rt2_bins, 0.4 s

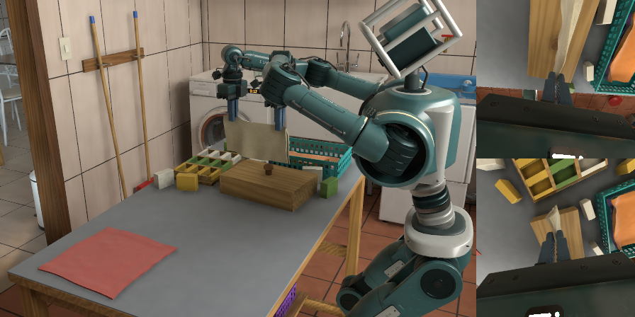R 590 -133 240, 0 -1 -100, -26 -97 1, 6. L 413 -87 238, 1 0 -100, -24 -97 0, 4. Base. Camera -3 1356 693, 34 -87 -35, -93 -36 -1

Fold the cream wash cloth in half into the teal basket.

0 128 128 128 128 128 128 239 128 128 128 128 128 128 251 105 73 135
